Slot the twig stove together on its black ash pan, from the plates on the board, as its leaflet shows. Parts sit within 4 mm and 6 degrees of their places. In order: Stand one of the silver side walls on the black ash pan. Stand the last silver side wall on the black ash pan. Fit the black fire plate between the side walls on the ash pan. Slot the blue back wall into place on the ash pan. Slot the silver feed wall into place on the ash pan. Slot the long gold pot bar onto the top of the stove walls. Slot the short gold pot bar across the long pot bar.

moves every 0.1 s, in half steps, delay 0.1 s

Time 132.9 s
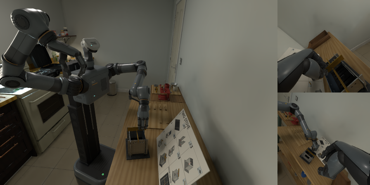C525 R432544388502600503598497521028t516524623i526569624m506569625r485569621e349557404 L504638413497600492499508600000t517460623i524447625m506448624r487450621e506573529

L500520500
L498522501
L498522501
L500518500
L501514502e500502496
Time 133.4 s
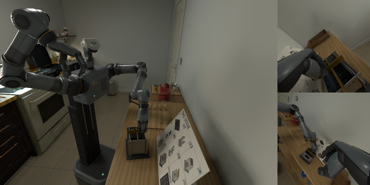C525 R432544388502600503598497521028t516524623i526569624m506569625r485569621e349557404 L504643413497600492499508600000t517460623i524447625m506448624r487450621e506576528

L501510502e499498498
L500506500
Lt506470485m500506496
L500502500
hold
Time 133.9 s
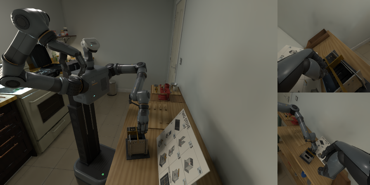C525 R432544388502600503598497521028t516524623i526569624m506569625r485569621e349557404 L504645413498600492499508600000t517460623i524447625m506448624r487450621e506576528

Lt504477490i499515493m500504498r500504498
Lt501492497i500505498m500502499r500501499
L500500500t500501500i500499500m500499500r500499500
L500498500t500501500i500499500m500499500r500499500
L500496500t500502500i500498500m500498500r500498500
L500492500t500502500i500498500m500498500r500497500
L500486500t500505500i501493500m500494500r499493500
